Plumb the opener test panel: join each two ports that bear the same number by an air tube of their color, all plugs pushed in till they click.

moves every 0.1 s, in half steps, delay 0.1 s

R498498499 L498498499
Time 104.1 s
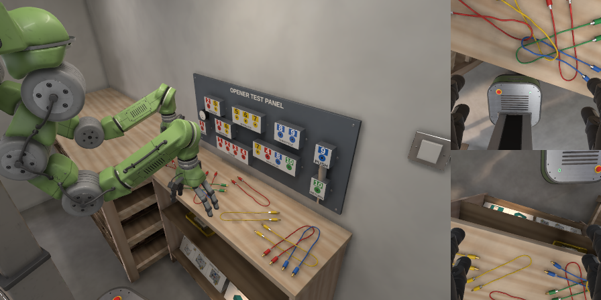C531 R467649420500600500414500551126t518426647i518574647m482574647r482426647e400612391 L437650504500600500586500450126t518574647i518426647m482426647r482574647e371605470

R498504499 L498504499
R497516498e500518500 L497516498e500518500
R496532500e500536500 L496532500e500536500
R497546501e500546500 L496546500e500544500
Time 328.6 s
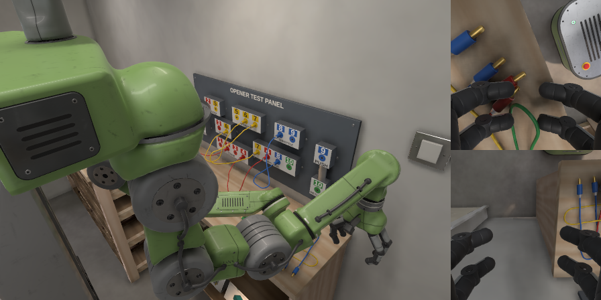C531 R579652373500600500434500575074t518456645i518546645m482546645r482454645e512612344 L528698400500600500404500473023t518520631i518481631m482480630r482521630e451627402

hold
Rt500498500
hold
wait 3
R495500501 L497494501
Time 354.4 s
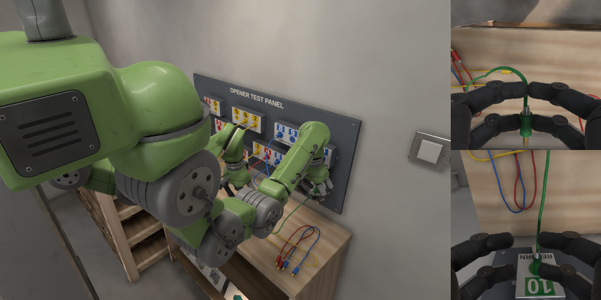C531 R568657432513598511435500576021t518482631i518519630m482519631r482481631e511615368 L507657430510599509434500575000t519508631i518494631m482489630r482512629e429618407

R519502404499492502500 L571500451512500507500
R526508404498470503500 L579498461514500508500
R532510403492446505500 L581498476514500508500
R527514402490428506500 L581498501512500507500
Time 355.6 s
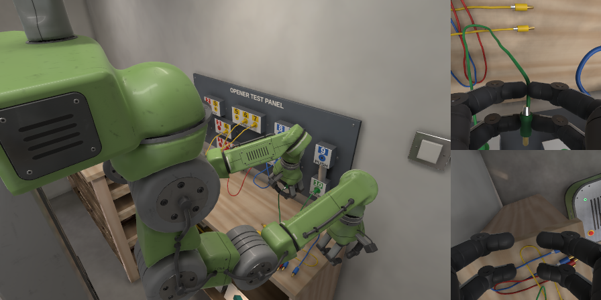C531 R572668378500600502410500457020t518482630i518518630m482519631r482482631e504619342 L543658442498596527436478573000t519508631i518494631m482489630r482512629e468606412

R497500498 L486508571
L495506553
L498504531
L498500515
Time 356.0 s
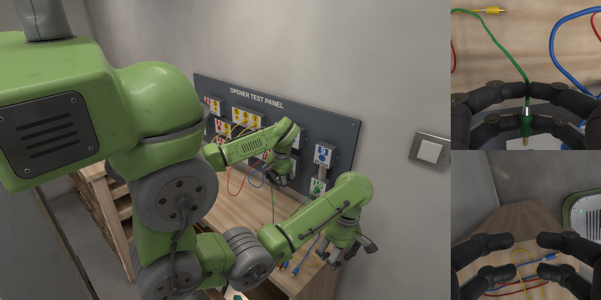C531 R571669377500600500415501448020t518482630i518518630m482519631r482482631e503619342 L540659457498596527436478573000t519508631i518494631m482489630r482512629e467607419

hold
hold
hold
hold
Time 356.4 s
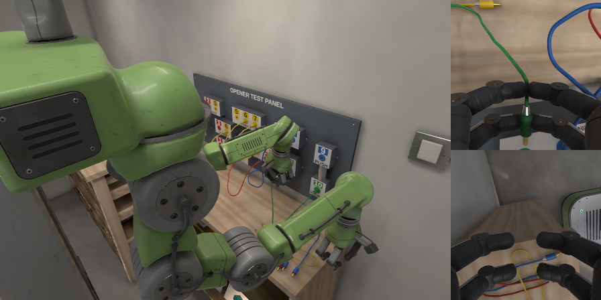C531 R571669377500600500414500448020t518482630i518518630m482519631r482482631e503619342 L540659459498596528436478573000t519508631i518494631m482489630r482512629e467606420

hold
hold
R496498502
hold
hold
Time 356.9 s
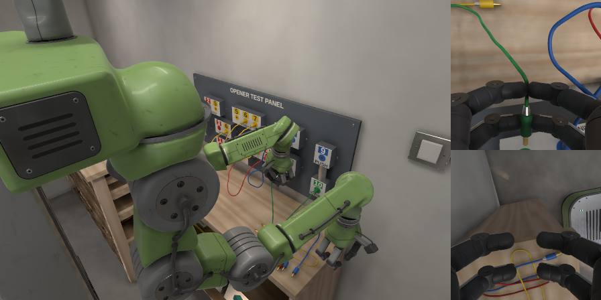C531 R571669377500600500414500448020t518482630i518518630m482519631r482482631e503619342 L540660459498596528436478573000t519508631i518494631m482489630r482512629e467606420

hold
L508498510
L518498517
L519496518
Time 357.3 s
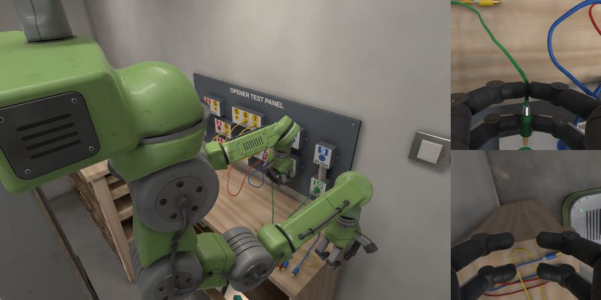C531 R570669377500600500414500448020t518482630i518518630m482519631r482482631e503619342 L542660461498596528436478573000t519508631i518494631m482489630r482512629e468606420

L516496516
L512496512
L507496509
L505496508
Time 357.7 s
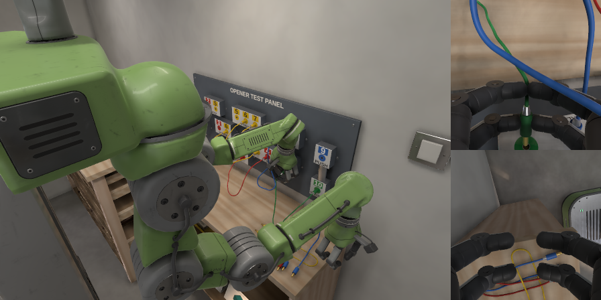C531 R571669378500600500414500448020t518482630i518518630m482519631r482482631e503619342 L546659464498596528436478573000t519508631i518494631m482489630r482512629e473602422

L502496504
L503488502
L504482500
L506478501
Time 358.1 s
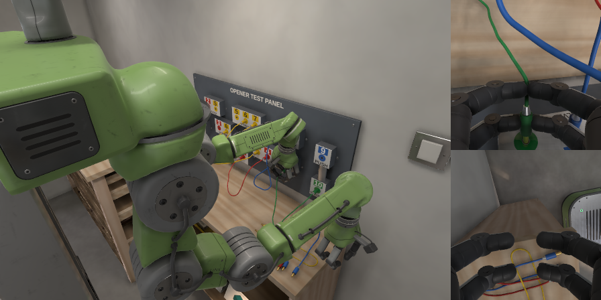C531 R570669377500600500414501448020t518482630i518518630m482519631r482482631e503619342 L546658464498596527436478573000t519508631i518494631m482489630r482512630e474601423

L508478502
L509480505
hold
L504494505
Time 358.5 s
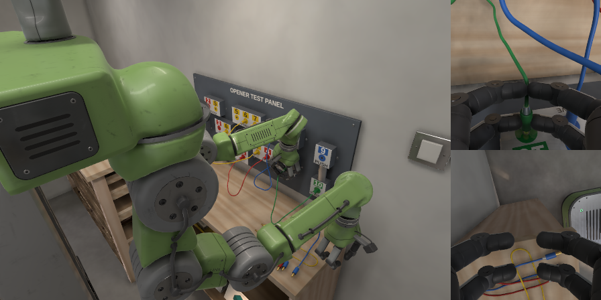C531 R570669377500600500414501448020t518482630i518518630m482519631r482482631e503619342 L547656464498596527436478573000t519508631i518494631m482489630r482512630e475599423

L503498506
hold
hold
L499496502
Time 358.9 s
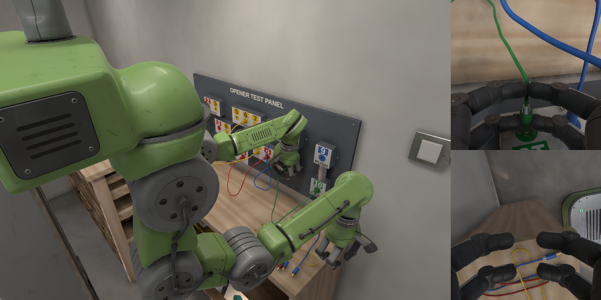C531 R570669377500600500414500448020t518482630i518518630m482519631r482482631e503619342 L548656465498596527436478573000t519508631i518494631m482489630r482512630e475599424

hold
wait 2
L498496503500502500500t500486490i500520485m500518488r500482488
L498498503499504502500t500480483i500529474m500527478r500472478
Re502490501 Lt500476478i500534466m500532471r500467471e509480505
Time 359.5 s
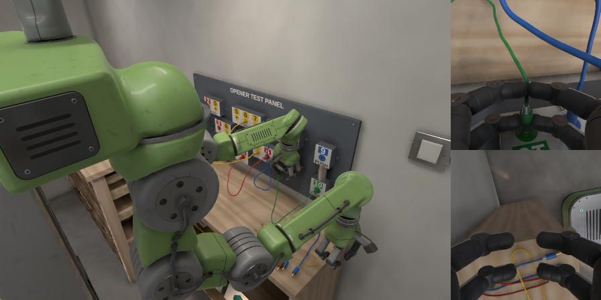C531 R570669377500600500414500448020t518482630i518518630m482519631r482482631e503619342 L547656465498596527436478574000t519508631i518494631m482489630r482512630e475600424

L500496504t500476478
L505494508i500534466m500533471r500467471
L510492511
L513490513
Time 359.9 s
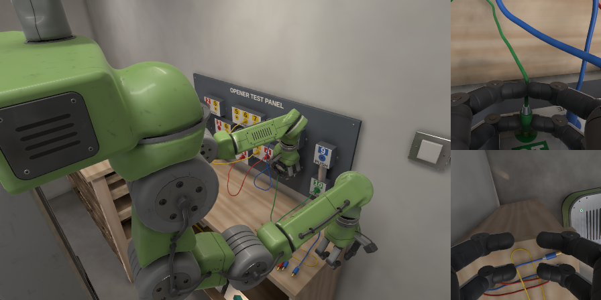C531 R570669377500600500414501448020t518482630i518518630m482519631r482482631e503618342 L547657465497596527437478574000t519507631i518494631m482489629r482512630e476598424

L514488515
L516486516
L514488515
hold
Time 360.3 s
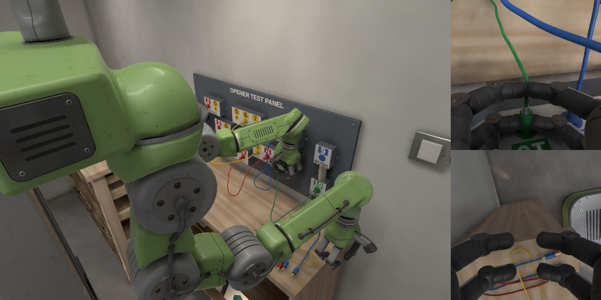C531 R570669377501600500414501448020t518482630i518518630m482519631r482482631e503618342 L549657466497596526437478574000t519507631i518494631m482490629r482512630e478596425

hold
hold
R502504501500490500500t500498500i500502500m500502500r500497500 L503494506i500533467m500532471
R503506499500480500500 L496498500t499483485i500526477m500525480r500474480
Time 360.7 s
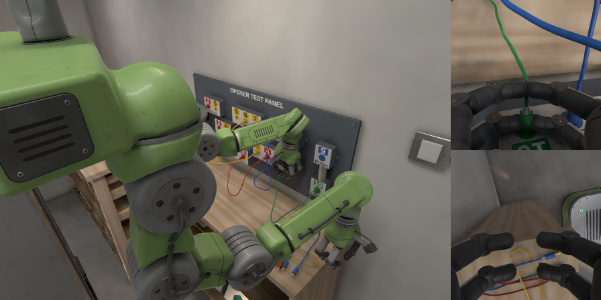C531 R570669377501600500414501448020t518482630i518518630m482519631r482482631e503618342 L549657466497596526437478574000t519507631i518494631m482490630r482512630e478596425

R502508497500472500500t500498500i500502500r500498500 Lt500498495i500506493m500508494r500491494
R500508496500468500500 L495496497t500509499i500490499m500494500r500504500
R498510496500458500500 L495484492500500500500t500511500i500487500m500491501r500506501
R496514500500448500500 L498470480t500511502i500485502m500491502r500507502
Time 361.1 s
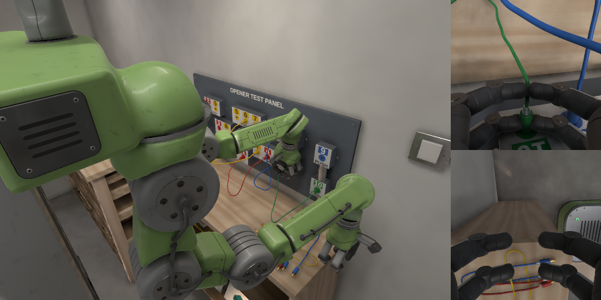C531 R571671377500600500426500433024t518480631i518520631m482520631r482480631e503617342 L548657466498596527437478574000t519509629i518493629m482489629r482513629e476598424

R494518503500442500500 L504460446t500505501i500492501m500495501r500505501
R490518506500440500500 L509456415t500501500i500498500r500502500
R487518511501440498500 L510470388t500499500i500501500
R484518516503440499500 L502486374m500501500r500499500
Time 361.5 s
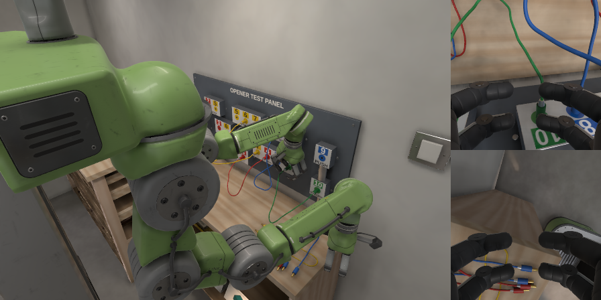C531 R570675378499600500460500408025t518480631i518520631m482520631r482480631e502617342 L550649455498596527437478574022t519519631i518481630m482481631r482519631e476596419

R482516519500440500500 L476500372
R480516523500440500500 L448508379
R476514525500442500500 L421516393
R475514527500442500500 L403522408
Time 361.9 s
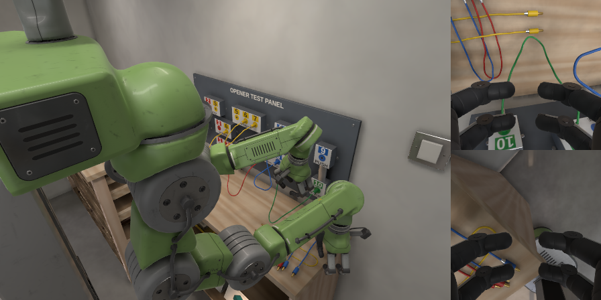C531 R567679381499600500505500400025t518480631i518520631m482520631r482480631e501618342 L546648428498596527437478574021t519518631i518482630m482482631r482518631e470601406

R475512527501440498500 L388530430
R476512525502440501500 L381538453
R476510525502442501500 L377546488
R476510525500446500500 L377550523
